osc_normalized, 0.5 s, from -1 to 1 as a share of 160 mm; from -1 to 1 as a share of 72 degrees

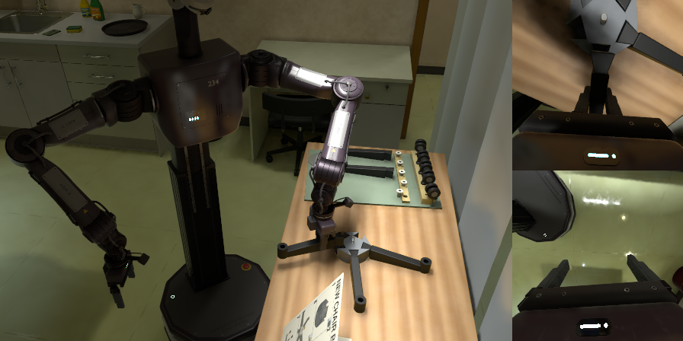R 288 -382 1, 0 0 -100, 87 -50 0, 110. L 475 221 72, 0 0 -100, 97 -23 0, 25. Base. Camera 1361 -419 1127, -74 35 -58, 45 89 -4

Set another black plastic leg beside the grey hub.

[0.000, 0.000, 0.000, 0.000, 0.000, 0.000, -1.00, 0.008, 0.057, -0.022, 0.009, -0.001, 0.014, 0.99, 0.000, 0.000, 0.000]
